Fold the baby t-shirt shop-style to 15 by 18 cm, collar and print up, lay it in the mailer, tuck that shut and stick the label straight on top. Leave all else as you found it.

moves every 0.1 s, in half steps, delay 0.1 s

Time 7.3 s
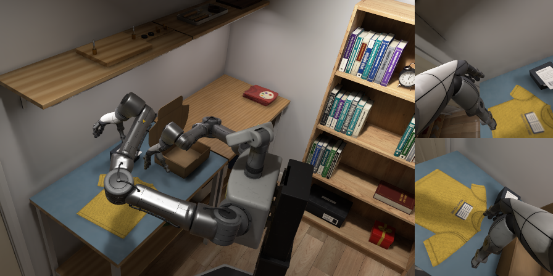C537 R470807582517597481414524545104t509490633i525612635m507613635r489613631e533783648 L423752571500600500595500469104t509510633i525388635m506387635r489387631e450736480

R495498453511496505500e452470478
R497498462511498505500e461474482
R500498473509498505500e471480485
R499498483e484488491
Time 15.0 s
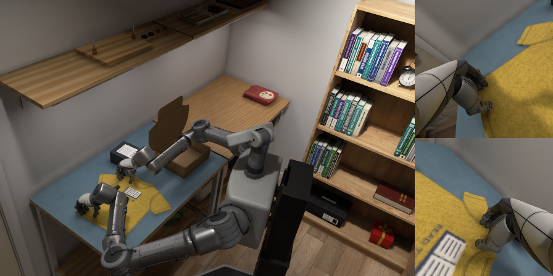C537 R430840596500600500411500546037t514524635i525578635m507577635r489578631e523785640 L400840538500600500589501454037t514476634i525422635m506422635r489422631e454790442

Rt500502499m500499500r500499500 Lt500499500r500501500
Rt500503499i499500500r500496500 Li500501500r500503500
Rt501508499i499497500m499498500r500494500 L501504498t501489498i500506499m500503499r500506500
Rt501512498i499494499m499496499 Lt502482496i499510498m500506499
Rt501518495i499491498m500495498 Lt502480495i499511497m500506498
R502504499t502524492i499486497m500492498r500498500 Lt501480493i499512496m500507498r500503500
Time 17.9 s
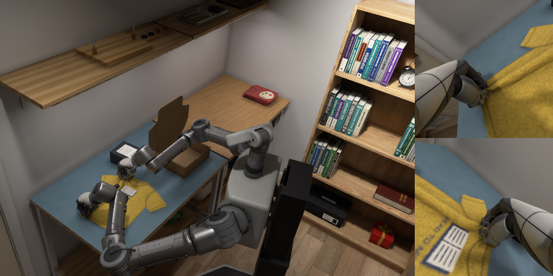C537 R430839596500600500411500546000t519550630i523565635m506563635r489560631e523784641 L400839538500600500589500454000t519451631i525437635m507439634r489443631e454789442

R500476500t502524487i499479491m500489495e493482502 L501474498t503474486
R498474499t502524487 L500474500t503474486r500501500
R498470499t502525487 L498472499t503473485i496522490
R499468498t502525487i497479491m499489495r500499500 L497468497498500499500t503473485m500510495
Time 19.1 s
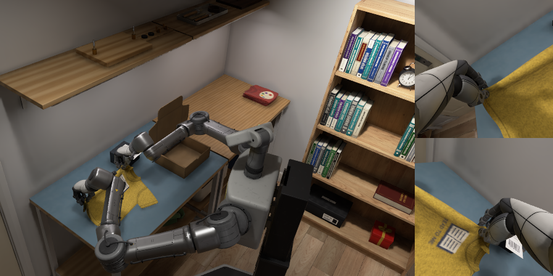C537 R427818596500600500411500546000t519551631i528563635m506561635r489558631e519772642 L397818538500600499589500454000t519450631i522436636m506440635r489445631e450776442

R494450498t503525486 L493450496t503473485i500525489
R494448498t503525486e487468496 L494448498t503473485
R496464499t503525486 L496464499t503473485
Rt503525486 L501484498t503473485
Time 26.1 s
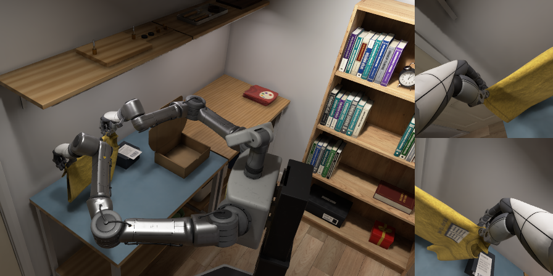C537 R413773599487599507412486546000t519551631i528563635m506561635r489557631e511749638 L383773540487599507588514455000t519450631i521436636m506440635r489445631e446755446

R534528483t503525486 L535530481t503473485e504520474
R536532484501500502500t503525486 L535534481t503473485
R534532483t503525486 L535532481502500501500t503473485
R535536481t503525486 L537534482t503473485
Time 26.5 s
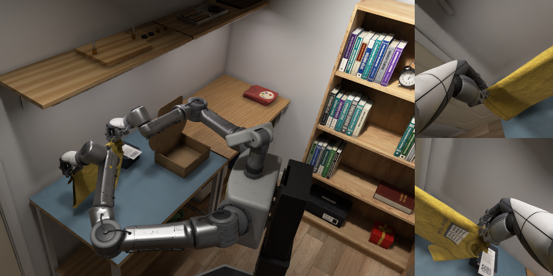C537 R420780595486599507412484545000t519551631i528563635m506561635r489557631e514754640 L390780536486599507588516455000t519450631i521436636m506440635r489445631e448760439

R535536481500500500500t503525486 L535536481501500502500t503473485
R537538482501500502500t503525486 L535538481t503473485
R537538482t503525486 L535538481t503473485
R537538482t503525486 L535538481502500501500t503473485
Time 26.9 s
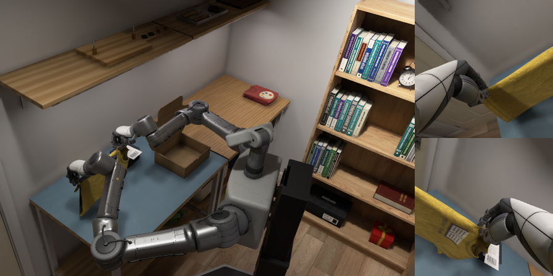C537 R426787592484598508413483545000t519551631i528563635m506561635r489557631e516758642 L396787533485598508588518455000t519450631i521436636m506440635r489445631e449765434

R535538481500500500500t503525486 L535538481501500502500t503473485
R535536481501500502500t503525486 L535538481t503473485
R534536483t503525486e508522502 L534536483499500502500t503473485
R534534483501500502500t503525486e508520502 L534534483501500502500t503473485
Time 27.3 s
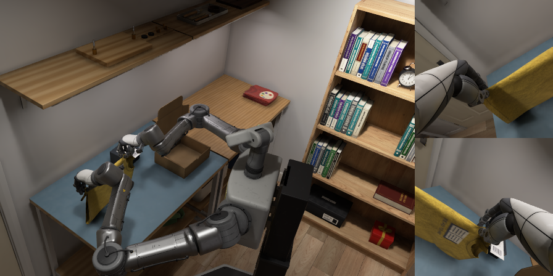C537 R434796587483598508413481545000t519551631i528563635m506561635r489557631e519765643 L404796529483598509588519456000t519450631i521436636m506440635r489445631e453773427

R534534483t503525486 L534534483t503474485
R534536483502500501500t503525486 L534536483t503474485
R532536482502500501500t503525486 L534536483501500502500t503473485e514524479
R532536482501500502500t503525486 L532534482t503473486e515522477
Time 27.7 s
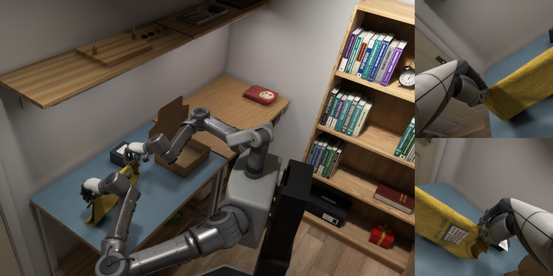C537 R440803585481598509413479545000t519551631i528563635m506561635r489557631e520769643 L410803526482598510587520456000t519450631i521436636m506440635r489445631e455778423

R532534482t503525486 L532534482501500502500t503474486
R534536483501500502500t503525486 L534536483t503474485
R534536485t503525486 L534536483501500502500t503474485
R534536483t503525486 L532534482t503473485
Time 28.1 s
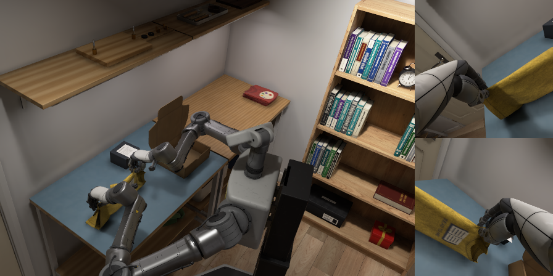C537 R448812581479597510414477545000t519551631i528563635m506561635r489557631e522777642 L418812522480597511587523456000t519449631i521436636m506440635r489445631e460785417

R534536483502500501500t503525486e506526495 L532536482501502502500t503474485
R532536482501500502500t503525486e504526493 L532536484t503474485
R532536484501500502500t503525486e506528493 L532536484499500502500t503474485
R531534486t503525486e508530494 L532534484499498502500t503474485
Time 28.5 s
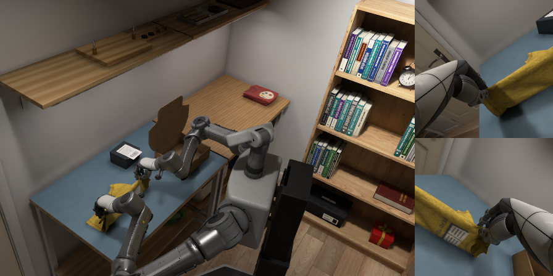C537 R454819577478597511414476545000t519551631i528563635m506561635r489557631e523782641 L424819519478597512586525456000t519449631i521436636m506440635r489445631e463789413

R522522490t503525486e504520495 L522522488t503474485
R510508495500500500500t503525486e501508498 L510508495t503474485
R502500499t503525486 Lt503474485
Rt503525486 Lt503474485
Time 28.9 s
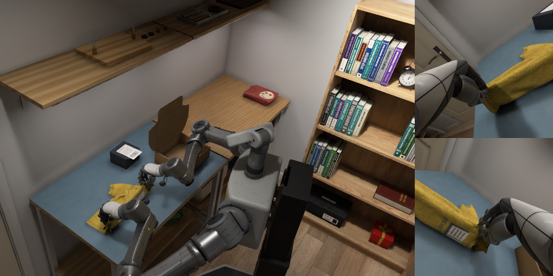C537 R458824575478597511414475545000t519551631i528563635m506561635r489557631e524786640 L428824517478597512586525456000t519449631i521436636m506440635r489445631e466793411

Rt503525486 Lt503474485
Rt503525486 Lt503474485
Rt503525486 Lt503474485
R502498501t503525486 Lt503474485
Rt503525486 Lt503474485
Rt503525486 Lt503474485
Rt503525486 Lt503474485
Rt503525486 Lt503474485
R504502499501500502500t503525486 L505502497501500502500t503474485
R514512494t503525486 L515512492t503474485
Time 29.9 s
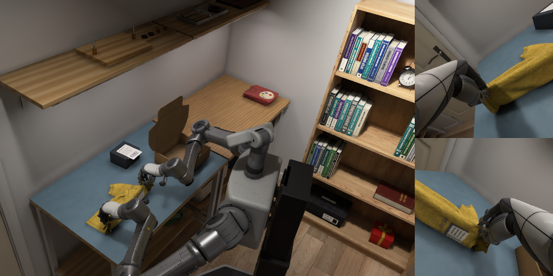C537 R458824575477597512414474545000t519551631i528563635m506561635r489557631e524787640 L428824517477597512586526456000t519449631i521436636m506440635r489445631e467793411

R524520488501500502500t503525486 L524520488501500502500t503474485
R527522487501500502500t503525486 L527522487501500502500t503474485
R525522487501500502500t503525486 L524520488501500504500t503474485
R524520488501500502500t503525486 L522520488t503474485e517512486
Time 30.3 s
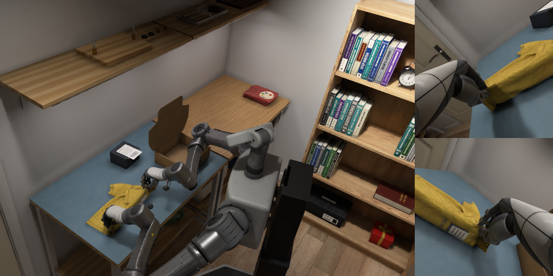C537 R462829573475596513415472544000t519551631i528563635m506561635r489557631e525792639 L433829514475596513585528456000t519449631i521436636m506440635r489445631e471797408

R524520488501500502500t503525486 L522520490501500502500t503474485e516512488
R522518490503500503500t503525486 L522518490501500502500t503474485e517512486
R520516489503500503500t503525486 L522516490501502502500t503474485
R519514491501500502500t503525486 L519514491501502502500t503474485
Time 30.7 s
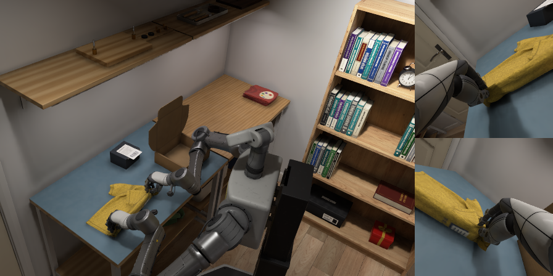C537 R467833571473595514415469544000t519551631i528563635m506562635r489557631e526796637 L437833512473595514585530456000t519449631i521436636m506440635r489445631e474800405

R519514491501500502500t503525486 L519516491501500502500t503474485
R517514492t503525486e499508496 L517514492501500502500t503474485
R517514492t503525486 L517512492501500502500t503474485
R514512494499500502500t503525486 L514510494t503474485
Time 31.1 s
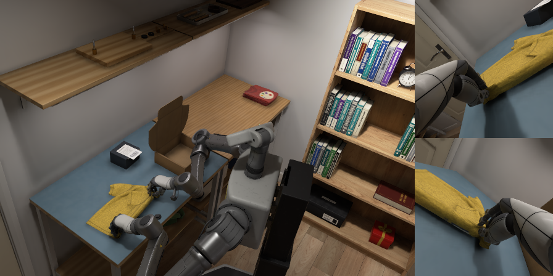C537 R470836569472595515416468544000t519551631i528563635m506562635r489557631e527798636 L440836511472595515584532456000t519449631i521436636m506440635r489445631e477802404

R514510494t503525486 L514510494t503474485
R514508494501500502500t503525486 L512510493499500502500t503474485
R512506495t503525486 L510508495t503474485
R507504498t503525486 L507502498t503474485
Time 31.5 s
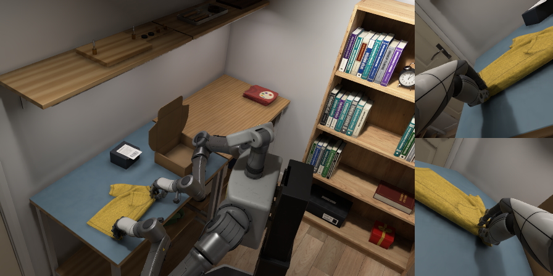C537 R473838568470594515416467543000t519551631i528563635m506562635r489557631e528801635 L442838509471594515584533456000t519449631i521436636m506440635r489445631e480805402

Rt503525486 Lt503474485
Rt503525486 Lt503474485
Rt503525486 Lt503474485
Rt503525486 Lt503474485
Rt502525486 L502498499502500501500t503474485
Rt501519491i494484494m500491496r499501500 Lt502480490i501522491m500508496r500498500
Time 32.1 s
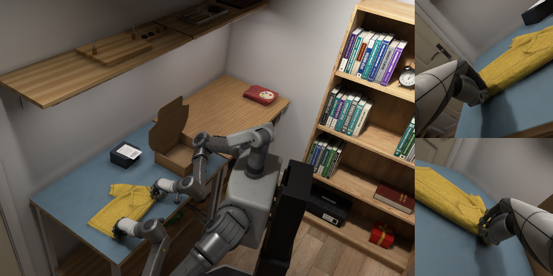C537 R473838568470594515416467543000t519551631i528563635m506562635r489557631e528801635 L443838509471594515584533456000t519449631i521436636m506440635r489445631e480805402

Rt499502499i496493498m500498499r499505500 Lt499497498i503510496m501501498r500493500
Rt497487503i497501500m500504500r500509500 Lt497513503i503500499m501495500r500491500
Rt497484504i499502500m500505500r500508500 Lt497516503i501498499m501494500r500491500
Rt497483503i500503500m500505500 Lt497517503i500496500m500494501
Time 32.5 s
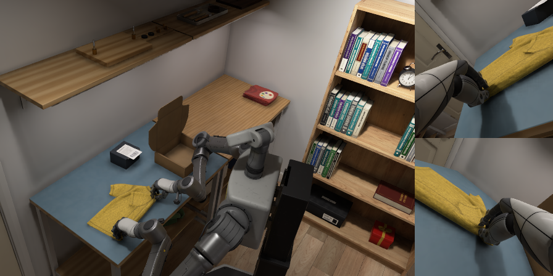C537 R473838568470594515416467543000t518548631i525563635m506562635r488562631e528801635 L443838509471594516584533457000t518452631i525437635m507439635r489439631e481805402

Rt499492501 Lt499508501
Rt500498500 Lt500502500m500499500
Ri500501500r500501500 Li500499500m500499500r500498500
Rt500497500i500504500m500504500r500505500 Lt499503500i500496500m500496500r500495500
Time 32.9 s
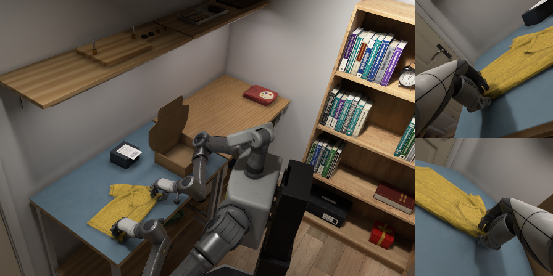C537 R473838568470594515416467543017t516533634i525566635m506567635r488567631e528801635 L443838509471594516584533457017t516466634i525433635m507433635r489433631e481805402

Rt499495500i500506500m500506500r500507500 Lt499505500i500494500m500494500r500494500
Rr500505500 Lr500495500
hold
hold
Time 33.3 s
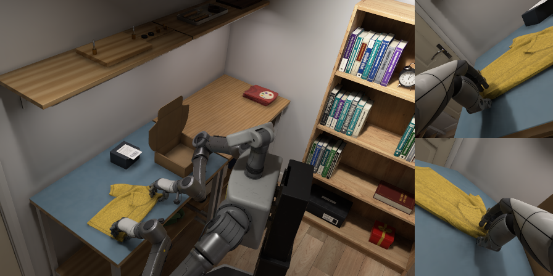C537 R473838568470594515416467543027t515529634i525572635m506573635r488573631e528801635 L443838509471594516584533457027t515471634i525427635m507427635r489427631e481805402

Lt500501500
R502496499499500498500t500499500i500501500m500501500r500501500 L502496501499500498500i500499500m500499500r500499500
R505492497496500493500 L504494499495500494500t500501500
R507486496497498491500t500498500i500502500m500501500r500502500 L507488496494498492500t500501500i500499500m500499500r500499500
R509482497496498493500t500499500i500501500r500501500 L508482494497498491500t500502500i500499500m500499500r500499500
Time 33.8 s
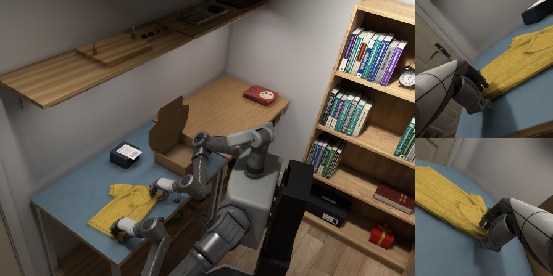C537 R473838567474596514415471544029t515528634i525573635m506574635r488574631e528801635 L443838509473595514585530456029t515472634i525426635m507426635r489426631e480804402

R509480497496500493500t500498500i500501500m500501500r500501500 L507478496497500491500i500499500m500499500r500499500
R507476496495500490500t500499500e491486503 L507476498495500490500i500499500r500499500e477474506
R501472498495500490500t500499500i500501500m500501500r500501500e488480505 L502472501494500492500t500501500i500499500m500499500r500499500e472470509
R497468503495500490500e491478508 L497468503494500492500t500501500i500499500m500499500r500499500
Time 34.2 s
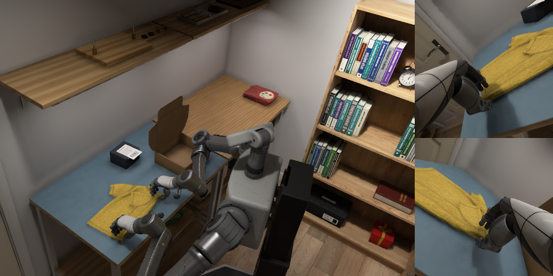C537 R475833566480597510413478544031t515527634i525574635m506574635r488575631e527799635 L445833508480597511587523456032t515473634i525425635m507425635r489425631e476800403

R494466507495500490500t500499500i500501500m500501500r500501500e491476508 L492464506495500490500i500499500m500499500r500499500
R489460507496500493500e489472509 L489458507495500490500t500501500i500499500m500499500r500499500
R485458508496500493500t500498500i500501500m500502500r500501500e489470509 L485458508495500490500t500501500i500499500r500499500
R483458509495500490500t500499500m500501500e491468510 L485458510495500490500t500501500i500499500m500499500r500499500
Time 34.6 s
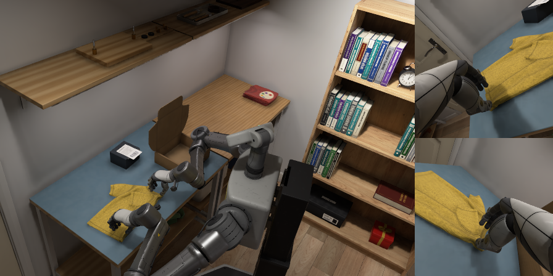C537 R472825568487599506412486545033t514526634i525575635m506576635r488576631e524792637 L442825509488599507588514455034t514474634i525424635m507424635r489423631e469791406

R480462511495500490500t500499500i500501500m500501500r500501500e493468510 L480460511496500493500t500501500
R480464513496500493500t500499500i500501500e493470508 L478464512498500493500
R475466513497500495500e493470508 L475466513497500495500
R470468516497500495500 L470466516495500494500
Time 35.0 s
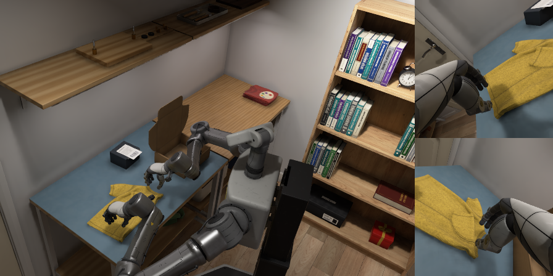C537 R468817570494600503411493545036t514525634i525577636m506577635r488577631e522786639 L437818512494600504589508455035t514475634i525423635m507423635r489423631e463784410

R465468521497500495500 L465468519495500494500
R462470522497500495500t500499500i500501500m500501500r500501500 L462470522497500495500t500501500i500499500m500499500r500499500
R458470523497500495500 L460470524497500495500
R458472523497500495500 L458470523497500495500
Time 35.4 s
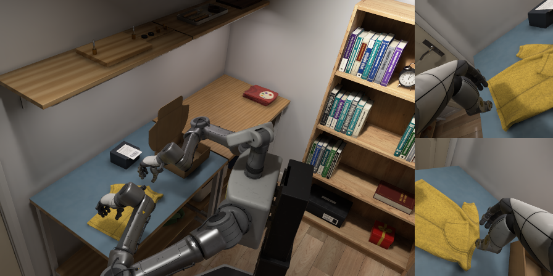C537 R460812574498600501411497545037t514524634i525577636m506577635r488578631e522781641 L430812515498600501589503454036t514475634i525423635m507423635r489422631e459780414

R470480516497500497500 L470480516
R489490507 L489490507
L502496501500500500500
hold
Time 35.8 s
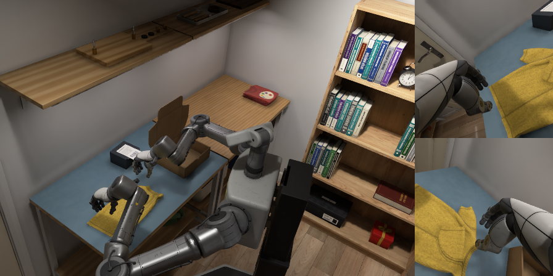C537 R455809577500600500411500545037t514524634i525578636m507578635r488578631e521778641 L425809518500600500589500454037t514476634i525422635m507422636r489422631e456776419

hold
hold
L500498500
R501506498t500498500i500502500m500502500r500503500 L503504503t500502500i500499500m500498500r500499500
R499524498 L508522507
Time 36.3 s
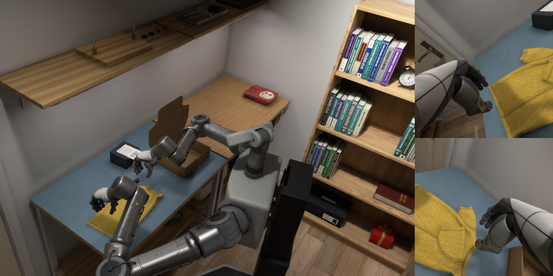C537 R455809577500600500411500545037t514524634i525578636m507578635r488578631e521778641 L425809518500600500589500454037t514476634i525422635m507422636r489422631e456776419

R498538499t500498500i500502500m500502500e505518497 L512538510t500503500i500497500m500497500r500497500
R496542499t499496500i500503500m500503500r500503500e505520497 L511544512r500498500
R496542499t500498500m500502500r500501500e506522495 L511542514t500502500i500497500m500498500r500497500
R496540499t499495500i500505500m500505500r500504500e506522495 L511540512t500502500
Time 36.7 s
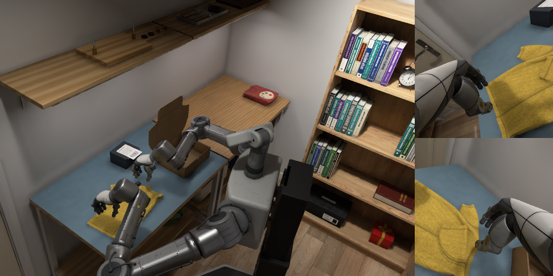C537 R454817576500600500411500545044t514520634i525581636m507581635r488582631e522782641 L427817520500600500589500454043t514479634i525420635m507419636r489419631e457783421

R498538499t500498500i500502500m500502500r500501500 L512536510t500503500i500498500m500498500r500498500
R499536498t499496500i500504500m500504500r500504500 L510536509i500498500m500498500r500498500
R499534498t500499500i500501500m500501500r500502500 L508534509t500502500i500498500m500498500r500498500
R498530499500502500500t499496500i500504500m500504500r500505500 L508532507t500502500i500498500m500498500r500498500
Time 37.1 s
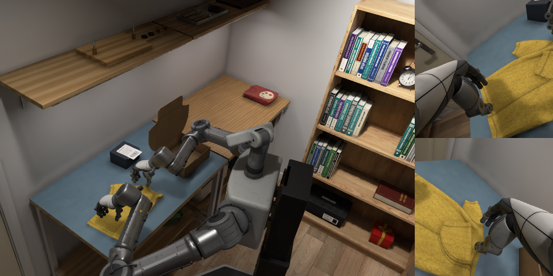C537 R453824576500600500411500545050t513518634i525584636m507584635r488584631e523786640 L428824523500600500589500454047t513481634i525417635m507417636r489417631e458787422

R500530500t500498500i500501500m500502500r501502500 L508528507t500502500i500498500m500498500r500498500e505514506
R500528500t499495500i500504500m500505500r501504500 L507526506t499503500i500497500m500497500r500497500
R501526498t500498500i500501500m500501500r500501500 L505526504i500498500r500498500
R501524498t499496500i500505500m500504500r500504500 L504524501t499503500i500497500m499497500r500497500
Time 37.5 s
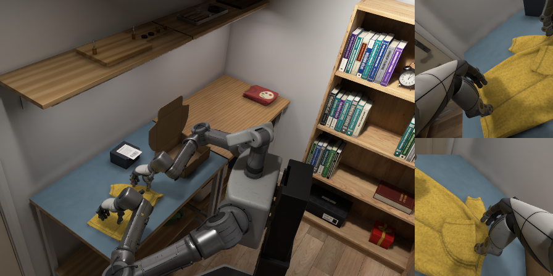C537 R453831576500600500411500546057t513514634i525587636m507588635r489588631e524789639 L430831524500600500589500454052t513483634i525415635m507415636r489414631e459790424

R502522501t499494500i500506500m500506500r500506500 L502522501
R502520501 L502520501
R502518499m500503500 L504518501
R501516498 L502516499
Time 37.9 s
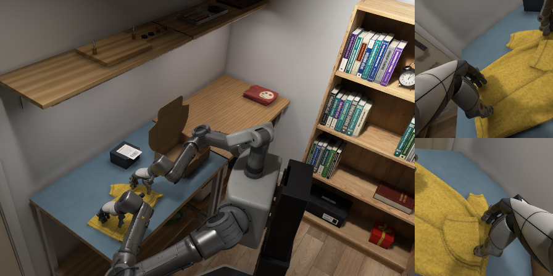C537 R452836576500600500411500546069t512508634i525594636m507594635r489594631e525792638 L430836524500600500589500454058t513486634i525412635m506412636r489412631e461793424

R502514501 L501514498
R502512501 L501514498
R502510501 L502510501
Re498498501
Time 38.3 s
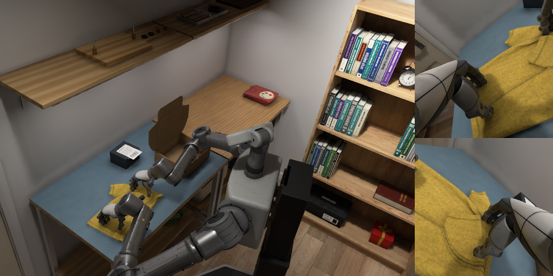C537 R452840576500600500411500546071t511507634i525594636m507595635r489595631e526794638 L430840524500600500589500454058t513486634i525412635m506412636r489412631e462796424

hold
Lm501500500
hold
hold
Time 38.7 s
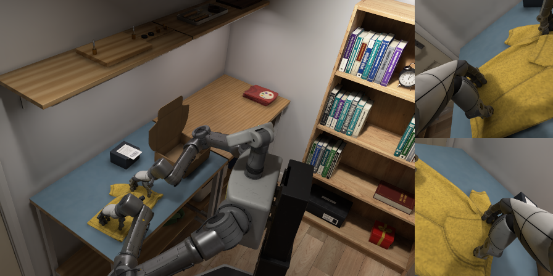C537 R452840576500600500411500546071t511507634i525594636m507595635r489595631e526794638 L430840524500600500589500454058t513486634i525412635m507412635r489412631e462796424

R504502499t500499500i499502500m500503500r500502500 L504502499t500501500i500499500m500499499r500498500
R505502497t500498500 L505502497t500502500i500498500m500498499
R507502498t499496499i500504500m499505500r500504500 L507500498t499505500i500496500m500495500r500496500
R507502498i500502500m499503500r500501500 L507500498t499504500i500498500m500498500r500499500
R507502498t499493499i500504500m500506500r500504500 L507502496t499507501i500495500m500496501r500497500
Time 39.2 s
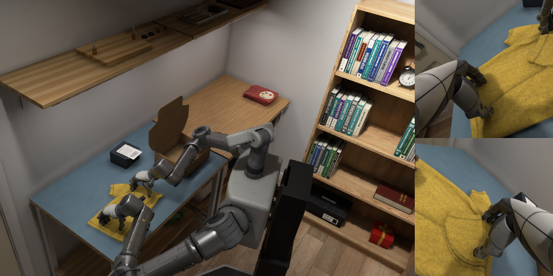C537 R453840576500600500411500546075t511506634i525597636m506598635r489598631e526794638 L431840524500600500589500454062t512488634i525409635m507409635r488409631e462796424

R507500496t499495500i500502500m500503500r500501500 Lt499505500i500497500m500499500r500499500
Rt499492500i500505500m500507500r500504500 L506500495t499508500i500494500m500496501r500496500
R505500497t499495500i500502499m500504500r500501500 L507502496i500498500r500498500
R507500498t499493499i500505499m500507500r500505500 Lt499509499i500496500m499493500r500495500
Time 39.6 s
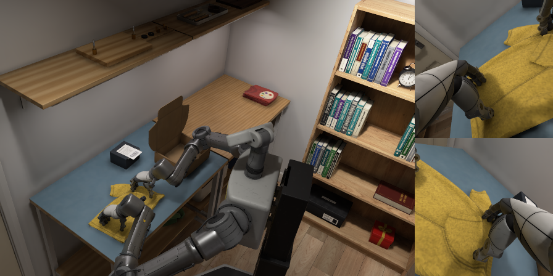C537 R454840575500600500411500546086t510500634i525601636m506603635r489601632e526794638 L431840524500600500589500454071t512492634i525405635m507407635r488406631e462796423

R507500498t499495500i500503500r500503500 L506500495i500499500m499495500r500498500
R507500498t499493499i500505500m500507500r500505500 L507500496t499509499i500496500m499492500r500495500
Lt499507500m500493500
L504500499
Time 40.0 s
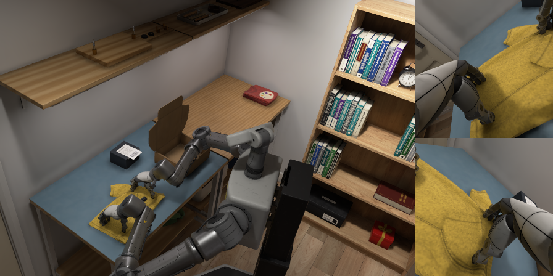C537 R455840575500600500411500546096t509494633i525605635m506607635r489605632e527795638 L432840523500600500589500454081t510499633i525402635m506402635r488402631e463797422

R502500499t500498500m500502500 Lt500501500
Rm500501500 Lt500495501i500502500m500501500r500502500
Rt500501501m500500501 Lt501486501i500506500m500504500r500505500
Rt500502501 Lt501479501i499511501m500507500
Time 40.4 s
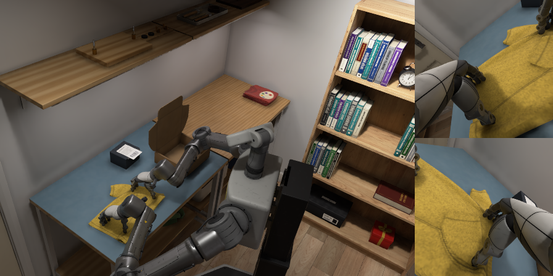C537 R455840575500600500411500546101t509491633i525607635m506610635r489607632e527795638 L433840523500600500589500454085t510501634i525401635m506399635r488401631e463797422

Rt500503501i500498500r500499500 Lt501480500i499510500r500504500
Rt500508502i500495501m500498500r500496500 Lt500488500m500505500r500505500
Rt500513502i500492502m500496500r500495500 Lt500494499i500505499m500506500r500507500
Rt500517502i500491502m500495500 Lt500496499i500505500m500508500r500509500
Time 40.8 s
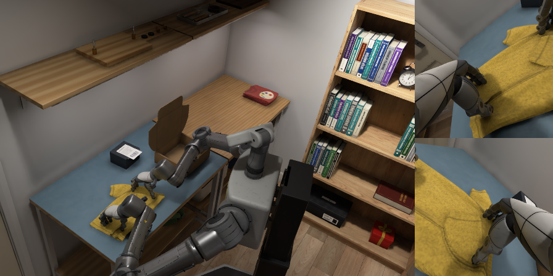C537 R455840575500600500411500546095t510495634i525604636m506609636r489604632e527795638 L433840523500600500589500454058t513484635i524412636m506406635r488407631e463797423

Rt500513501i500494501 Lt500498499r500509500
Rt499508500i500498500 Lt500499500i500503500m500505500r500508500
R500492500t499502500r500499500 L501492498i501502500m500504500r500506500
R500480500t499499499i500502499r500498500 L502478499r500504500e492484498
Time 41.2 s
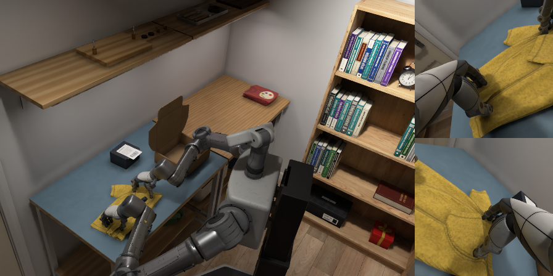C537 R455840575501600500411501546079t511506636i525597637m506605636r489602632e526795638 L433840523500600500589500454051t513482634i524417635m506413635r488418631e463797423

R500470500501500502500t499496499 L502470499i500502500m501503500r500503500
R502468501t499497499r500498500 L502468501t500502500i500498500m501500500r500494500
R502470501t499494499i500505500m500498500r500503500 L500470500t499505500i500494500m500496500r500490500
R498472501i500502500m500500499r500501500 L498472499t500501500i500498500m500499500r500495500
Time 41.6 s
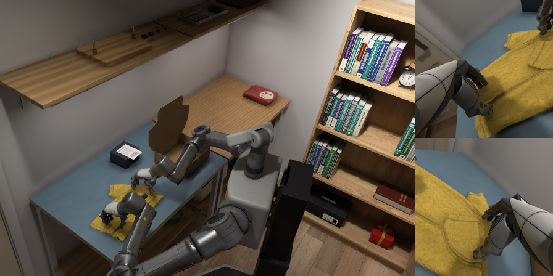C537 R455834575500600500411500546084t511502635i525600636m506604636r489600632e525792638 L433834523500600500589500454052t513483634i525416635m507415635r488415631e461793422

R491472503t500500499i500500499m500497499 L494474500t500503500i500497500m500497500r500496500
R486474506t500501500i500500499m501500500r500498500e489478503 L489474501t500501500i500499500m500499500r500499500
R481474509t500514501i500494501m500496501r500497500 L484474504t499504500i500495500m500496500r500496500
R476476510t500501500i500498500m500497500r500499500 L482476505t500501500i500499500m499500500r501500500
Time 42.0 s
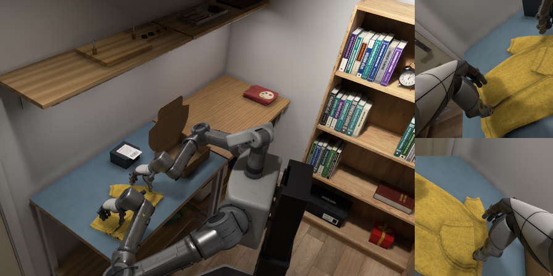C537 R452829576500600500411500546084t511502634i525601635m507603635r489601632e524789639 L431829523500600500589500454056t513485634i525413635m507413635r488412631e460790423

R472476510t500501499i500496500m500495500r500496500 L477476506m500501500r500501500
R467478513t500499499i500498499m500495500r500496500 L475478507t500498500i500501500m500501500r500501500
R462478516i500496500m500495500r500496500 L471478508t501496500i500504500m500504500r500504500
R459480517t501505500i500495500m500495500r500495500 L468478509t500494500i500503500m500501500r500506500
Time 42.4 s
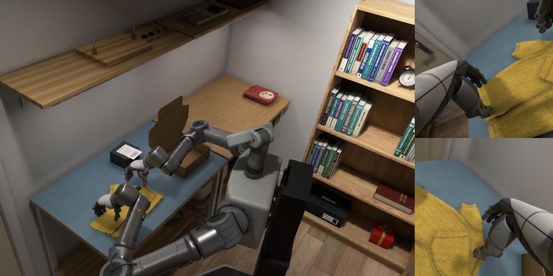C537 R445824579500600500411500546074t511506634i525596635m507597636r489596632e521785639 L425825525500600500589500454057t513486634i525412635m506413635r489412631e458787424

R456480520i500495500m500495500r500495500 L466480509t500499500i500501500r500501500
R452480521t501505500i500495500m500494500r500495500e483476495 L464482510t500498500i500502500m500503500r500502500e489480516
R448482522t501507500i500495500m500492500r500495500 L457482510t501496500i500505500m500505500r500504500
R448484522t501504500i500495500m500495500r500495500 L457484510m500505500
